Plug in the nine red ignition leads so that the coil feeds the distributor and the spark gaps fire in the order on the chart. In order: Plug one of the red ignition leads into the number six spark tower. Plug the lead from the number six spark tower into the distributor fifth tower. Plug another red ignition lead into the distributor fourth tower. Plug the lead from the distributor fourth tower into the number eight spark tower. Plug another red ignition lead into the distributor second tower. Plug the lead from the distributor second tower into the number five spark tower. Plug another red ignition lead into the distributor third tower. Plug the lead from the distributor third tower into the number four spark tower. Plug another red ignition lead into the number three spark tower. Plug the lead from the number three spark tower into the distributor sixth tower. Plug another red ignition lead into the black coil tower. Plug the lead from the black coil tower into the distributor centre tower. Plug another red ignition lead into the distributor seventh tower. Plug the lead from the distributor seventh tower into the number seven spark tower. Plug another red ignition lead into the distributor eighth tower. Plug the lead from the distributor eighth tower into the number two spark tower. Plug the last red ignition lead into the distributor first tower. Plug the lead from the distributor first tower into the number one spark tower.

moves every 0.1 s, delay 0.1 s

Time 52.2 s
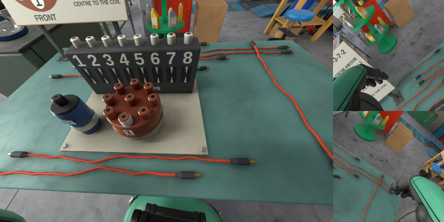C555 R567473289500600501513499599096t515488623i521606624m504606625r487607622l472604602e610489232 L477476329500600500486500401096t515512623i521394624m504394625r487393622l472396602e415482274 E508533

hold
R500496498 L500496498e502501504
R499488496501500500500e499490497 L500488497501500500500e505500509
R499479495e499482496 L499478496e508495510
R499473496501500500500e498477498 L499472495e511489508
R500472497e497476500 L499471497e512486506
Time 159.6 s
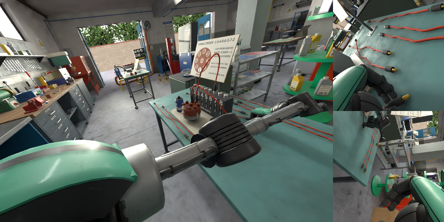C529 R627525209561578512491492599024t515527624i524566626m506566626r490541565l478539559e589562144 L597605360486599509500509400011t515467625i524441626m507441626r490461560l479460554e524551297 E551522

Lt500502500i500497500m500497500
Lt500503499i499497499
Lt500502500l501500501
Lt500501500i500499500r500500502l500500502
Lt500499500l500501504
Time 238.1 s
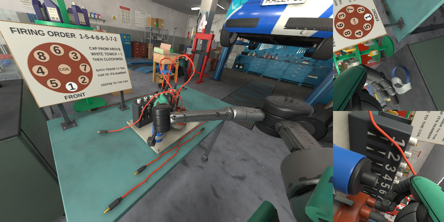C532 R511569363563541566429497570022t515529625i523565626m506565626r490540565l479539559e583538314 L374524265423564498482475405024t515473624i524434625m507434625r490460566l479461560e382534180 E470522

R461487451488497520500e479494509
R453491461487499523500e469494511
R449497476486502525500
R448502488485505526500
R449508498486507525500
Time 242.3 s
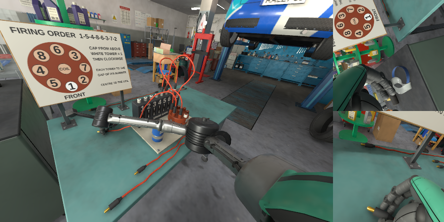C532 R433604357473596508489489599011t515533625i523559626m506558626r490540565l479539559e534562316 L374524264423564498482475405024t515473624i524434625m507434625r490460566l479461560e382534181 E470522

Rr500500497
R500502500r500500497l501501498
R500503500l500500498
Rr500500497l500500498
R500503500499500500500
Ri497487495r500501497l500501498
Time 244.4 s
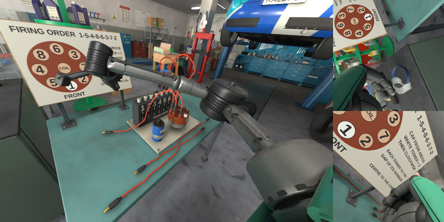C532 R451550365513587548449465578000t515541624i524553626m506551625r490540565l479539559e542533321 L374523264423564498482476405024t515473624i524434625m507434625r490460566l479461560e382534181 E470522

R500500500t501512495i498493497m500493497r500500498l500501499
Rt502519492i497489496m499490495r500500497l501500497
R500496500t501515494i498492497m499493496r500500498l501500498
R500484500500500502500t500505497i499500499m500501498
R500481498497501506500t500491500i501509500m500511500r500500502l500500501
R501503492491504511500t499483501i501516501m500515501
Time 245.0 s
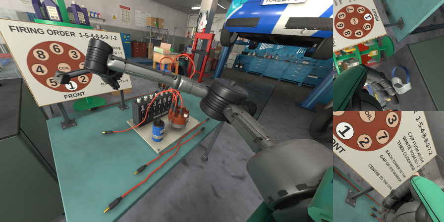C532 R451547365512587548449464578000t515544623i524551625m506550624r490540564l479539558e542532321 L374523264423564498482475405024t515473624i524434625m507434625r490460566l479461560e382534181 E470522

R501530487486506514500i501513501m500514502l500500501
R500550486484507514500t500490501i499508500l500500501e511527502
R499558487484506513500e511529501
R499561487485506512500m500501500e511531499
R499560486486507512500e510532497
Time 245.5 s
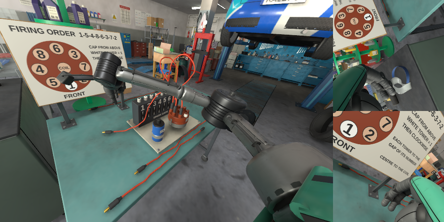C533 R450563358494596526464474590024t515528624i523566625m506566626r490540566l479539559e546542321 L374523264424564498482475405024t515473624i524434625m507434625r490460566l479461560e382534181 E470522

R498560487486507512500e510532495
R497557489488507512500e508530494
R496543494491505510500
R496527497495503507500
R498512499498502503500
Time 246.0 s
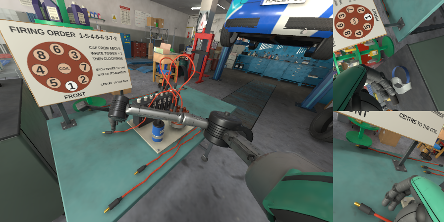C532 R448593352476597506479489597024t515527624i523566625m506566625r490540566l479539559e550558319 L374523264423564498482475405024t515473624i524434625m507434625r490460566l479461560e382534181 E470522

hold
hold
hold
hold
R494502504
R489504508
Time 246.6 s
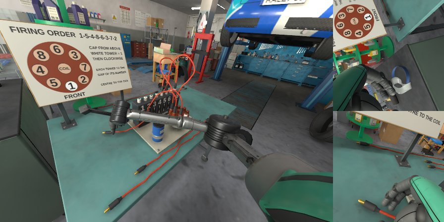C532 R447596352473596505481490598024t515527624i523566625m506566625r490540566l479539559e551560319 L374523264423564498482475405024t515473624i524434625m507434625r490460566l479461560e382534181 E470522

R486505509
R486505508500499501500
R490507504
R495509501
R497510499
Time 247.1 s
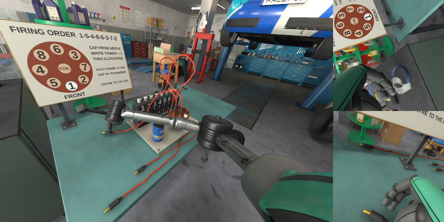C532 R441599356473596504480490598024t515527624i523566625m506566625r490540566l479539559e545561318 L374523264424564498482475405024t515473624i524434625m507434625r490460566l479461560e382534181 E470522

R498509499
R499508500
R500506500
hold
hold
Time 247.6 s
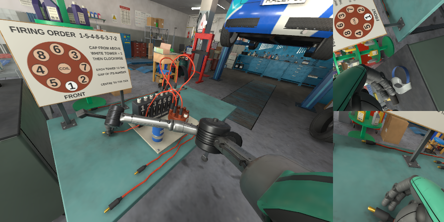C532 R440604356472596504480490598024t515527624i523566625m506566625r490540566l479539559e544563317 L374523264424564498482475405024t515473625i524434625m507434625r490460566l479461560e382534181 E470522

Rt500502500i500498500m500497500
Rt500505500i500496500m500495500
Ri500495500m500495500
Rt500504500i500495500m500494500
R500500500t499504500i500495500m500494500
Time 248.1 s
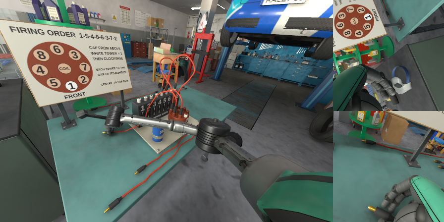C532 R440604356472596504480490598015t516532624i523562625m506561626r490540566l479539559e544563317 L374523264423564498482475405024t515473624i524434625m507434625r490460566l479461560e382534181 E470522

Rt499499500i500495500m500497500
R500501500i500495500m500500499
R500502500t500505498i500498499m500496498
R500502499t501516496i499495498m500492497r500500498l500501499
R500502499t502525491i498491496m499488495r500500497l501500497
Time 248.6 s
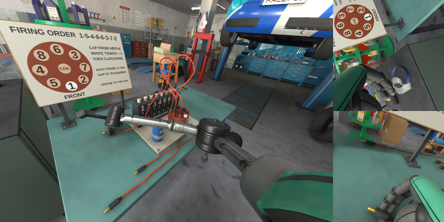C532 R440604356472596504480490598012t515531624i524558625m506559625r490540566l479539559e544563317 L374523264423564498482475405024t515473624i524434625m507434625r490460566l479461560e382534181 E470522

Rt503527490i498489495m499487494
R499503500t502525490r500500497l501500497
Rr500500497
Rl500500498
Rr500500497l500500498
hold
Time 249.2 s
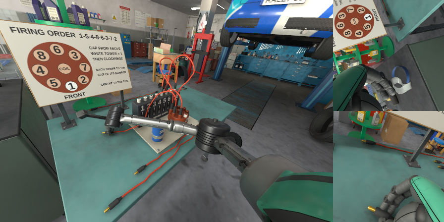C532 R440604356472596504480490598009t515534624i523557625m507558625r491540560l479539554e543563317 L374523264423564498482475405024t515473624i524434625m507434625r490460566l479461560e382534181 E470522

Rr500501497l500501498
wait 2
R499487500501499498500r499501499l500501499
R500472500503498496500
R503453502508495493500
R508441504512492488500r500501499l500501499e499469508
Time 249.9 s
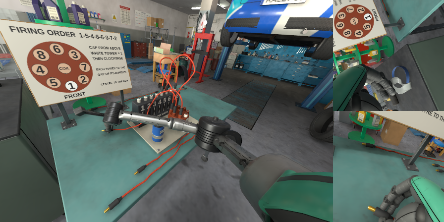C532 R440599356475597506479489597009t515534624i523557625m507558625r490541557l479541552e543561318 L374523264424564498482475405024t515473624i524434625m507434625r490460566l479461560e382534180 E470522

R513435507515490485500e501462508
R517438509517490483500e503463506
R520443510518490481500
R522448510518491480500
R524453512518491480500
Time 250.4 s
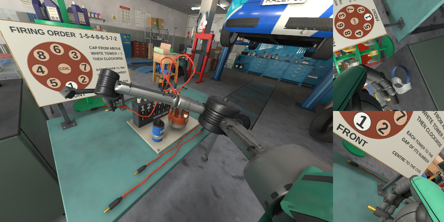C532 R448568360499595530458472586009t516534624i523557625m507558625r490542556l478542551e544544321 L374523264423564498482475405024t515473624i524434625m507434625r490460566l479461560e382534181 E470522

R526459514517492480500
R528466516517493479500i498488496m499489495r500501500e516476499
R529473518517493478500
R532482521516494477500
R534492524514495476500
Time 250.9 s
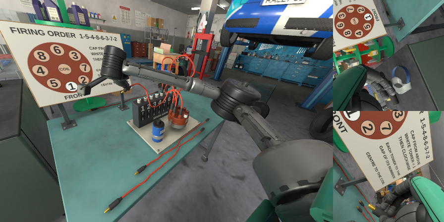C532 R463547369525576560435468568006t516536623i524557625m506556625r490543556l478542551e551532321 L374524265423564498482475405024t515473624i524434625m507434625r490460566l479461560e382534180 E470522

R536502529513495476500
R538511532512495475500
R540520534511495475500e528503496
R538524534510495476500
R529523527507495481500
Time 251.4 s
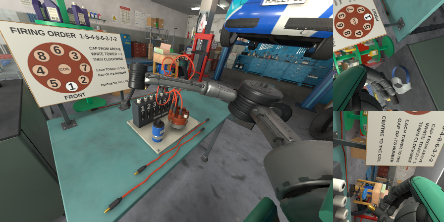C532 R483548385546543578418487556006t515536623i524557625m506556625r490543556l478542551e564531320 L374524264424564498482475405024t515473624i524434625m507434625r490460566l479461560e382534180 E470522

R517518518505496487500
R507510509
R502504502501499498500
hold
hold
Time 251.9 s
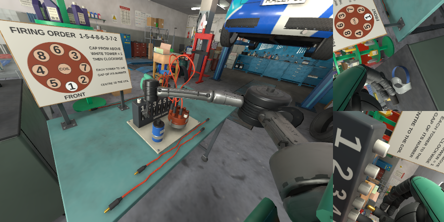C532 R492555394549526583414500551006t515536623i524557625m506556625r490543556l478542551e570534319 L374524264424564498482475405024t515473624i524434625m507434625r490460566l479461560e382534180 E470522

hold
hold
hold
R500500500505500497500
R500502500511500495500
R499504499514500494500
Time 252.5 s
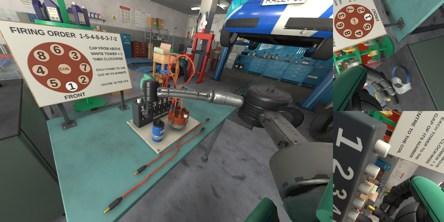C532 R492555394549523584414500551006t515536623i524557625m506556625r490543556l478542551e570534319 L374524264423564498482475405024t515473624i524434625m507434625r490460566l479461560e382534181 E470522

R499503499514500494500
R500501499509500495500
hold
hold
hold
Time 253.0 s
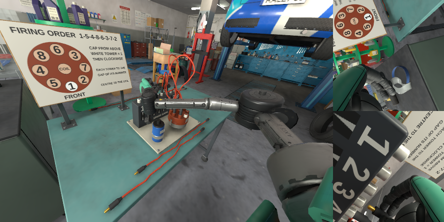C532 R491555394551503586414498551006t515536623i524557625m506556625r490543556l478542551e568536319 L374524264424564498482475405024t515473625i524434625m507434625r490460566l479461560e382534180 E470522

R500501501499504501500
R499502501498508502500
R499502501497509502500e482498504
R499502502497509502500
hold
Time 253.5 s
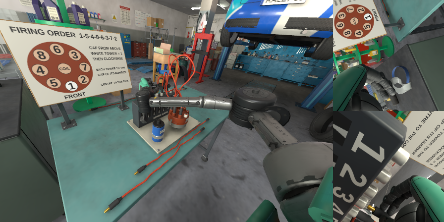C532 R492556394559507580420498559006t515536623i524557625m506556625r490543556l478542551e564536320 L374523264424564498482475405024t515473624i524434625m507434625r490460566l479461560e382534180 E470522

R500501500
R501503499
R501504499
R500505500
R500505500
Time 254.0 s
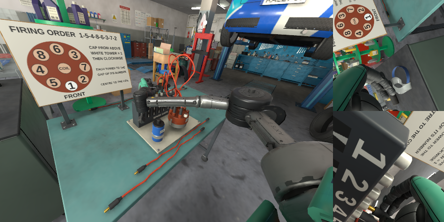C532 R492557394561509578421498562006t515536623i524557625m506556625r490543556l478542551e561536321 L374523264423564498482475405024t515473624i524434625m507434625r490460566l479461560e382534181 E470522

hold
hold
hold
R501504500500500501500t504531485i496483492m499484491
R501506500500500503500t505533483i496482491m499483490
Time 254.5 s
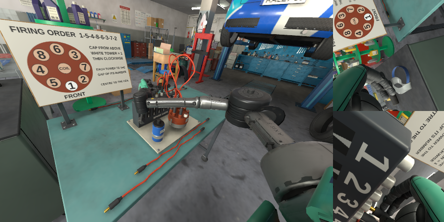C532 R491558394561508579421498562006t515536623i524557625m506556625r490543556l478542551e561537321 L374523264424564498482475405024t515473624i524434625m507434625r490460566l479461560e382534181 E470522

R501508500500501504500t505535483i497481491m498482490
R502508500500501504500m498481490
R503508501500500505500t505527486i500488495m500483491
R504509502499500505500t504519490i499491496m499491495
R504509502499500505500t503514494i499493498m500494497l500500501
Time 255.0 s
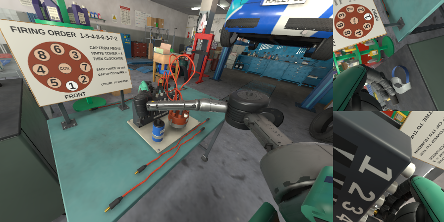C532 R491561393560512579422491562000t514546621i523552623m505550623r490543556l478542551e562539321 L374523264424564498482476405024t515473624i524434625m507434625r490460566l479461560e382534181 E470522

R504509503500501504500t501491504i501506502m501501503r500497510l501497509
R504506503500501503500t500499502i500502501m500502502r500498509l501497508
Rt499495503i501504502m500503503r500498508l501498507
Rt499501501m500502502l500500502
Rt500507497i500498499m500499500
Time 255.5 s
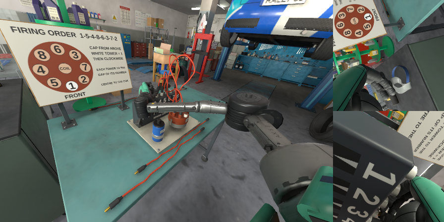C532 R491563393560515578423487562000t516541624i523554625m506549623r490540565l479539559e562540321 L374523264424564498482476405024t515473624i524434625m507434625r490460566l479461560e382534181 E470522

Rt502523490i498490496m499491496r500500497l500500498
R503507504t504534480i497483492m499485491
R503508503t504533481l501500497
Rt503527485i497486493m500492495r500500497l501501497
R503512504t500520490i495488495m500501502
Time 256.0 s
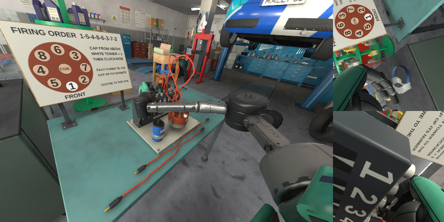C532 R491562393560515578423485562000t518549621i527554625m505536616r490540563l479539557e562540322 L374523264423564498482476405024t515473624i524434625m507434625r490460566l479461560e382534182 E470522

Rt500513493i495490495m500505504r500500497l500500498
R503511504t501508496i497492497m501507504r500501498l500500498
Rt501503499i498495498m501509505l500501499
Rt500498501i500497499m501510506r499501500l500501500
R503507505499500501500t500498501i500497499r499501502l500500502
